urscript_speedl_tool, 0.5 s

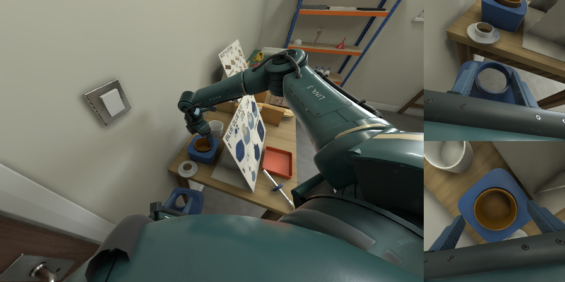R -41 461 470, 19 97 17, 67 -1 -74, 108. L -113 535 210, 22 46 86, 97 -1 -24, 57. Base. Head -27 46. Camera 1427, 0 72 70, 100 0 0

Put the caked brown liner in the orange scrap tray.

speedl(in_tool([-0.013, -0.002, 0.046, 0.00, 0.00, 0.00]), a=5) # right
rq_move(5) # right
speedl(in_tool([0.000, 0.000, 0.000, 0.00, 0.00, 0.00]), a=5) # left
rq_move(145) # left
set_base([0.000, 0.000, 0.000])
set_head([0.00, 0.00])
